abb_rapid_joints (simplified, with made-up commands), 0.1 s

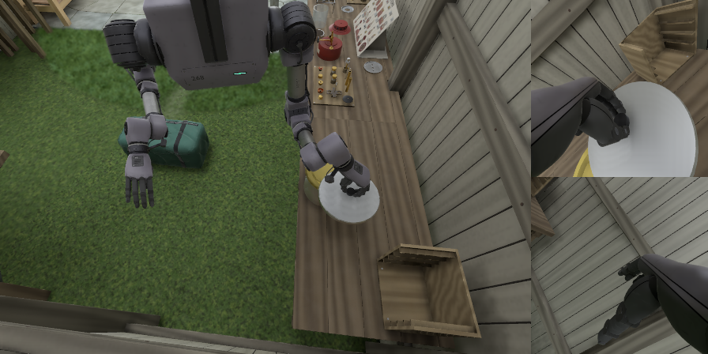R joints -55 14 138 -24 -18 16, 285 -303 1094, 52 -19 -83, 84 26 47, 96, tips 15 -12 123, 26 106 124, 5 106 125, -16 106 122, -40 102 103. L joints -8 7 123 -27 -98 59, 363 387 1061, 1 0 -100, -41 -91 0, 21, tips 14 -29 124, 22 -64 125, 5 -66 125, -12 -43 55, -28 -40 51. Torso joints 642. Base. Camera 732 45 1867, -51 6 -86, 15 99 -2
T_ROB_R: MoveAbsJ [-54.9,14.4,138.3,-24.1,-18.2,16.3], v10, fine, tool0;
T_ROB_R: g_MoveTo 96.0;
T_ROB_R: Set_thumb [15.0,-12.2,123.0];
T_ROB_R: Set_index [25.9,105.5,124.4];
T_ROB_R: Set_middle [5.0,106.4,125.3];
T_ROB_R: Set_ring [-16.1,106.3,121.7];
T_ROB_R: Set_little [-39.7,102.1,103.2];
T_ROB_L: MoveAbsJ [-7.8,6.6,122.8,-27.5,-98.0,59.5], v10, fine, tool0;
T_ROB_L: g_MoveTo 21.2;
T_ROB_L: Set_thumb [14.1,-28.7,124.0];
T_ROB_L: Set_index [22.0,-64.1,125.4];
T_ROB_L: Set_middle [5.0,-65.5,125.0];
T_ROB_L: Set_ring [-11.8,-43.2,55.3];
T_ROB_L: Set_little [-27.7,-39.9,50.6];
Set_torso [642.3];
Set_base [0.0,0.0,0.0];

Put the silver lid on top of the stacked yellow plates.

T_ROB_R: MoveAbsJ [-54.9,14.4,138.2,-24.5,-18.1,16.6], v20, fine, tool0;
T_ROB_R: Set_thumb [15.0,-12.0,123.1];
T_ROB_R: Set_index [25.9,105.4,124.4];
T_ROB_R: Set_middle [5.0,106.3,125.3];
T_ROB_R: Set_ring [-16.1,106.2,121.8];
T_ROB_R: Set_little [-39.7,102.0,103.2];
T_ROB_L: MoveAbsJ [-14.6,4.8,127.6,-32.2,-101.6,67.4], v300, fine, tool0;
T_ROB_L: g_MoveTo 6.6;
T_ROB_L: Set_thumb [17.9,-55.6,114.1];
T_ROB_L: Set_index [21.0,-49.1,120.3];
T_ROB_L: Set_middle [5.0,-52.6,119.9];
T_ROB_L: Set_ring [-11.6,-42.8,55.6];
T_ROB_L: Set_little [-27.5,-39.9,50.5];
Set_base [0.0,-0.2,0.0];
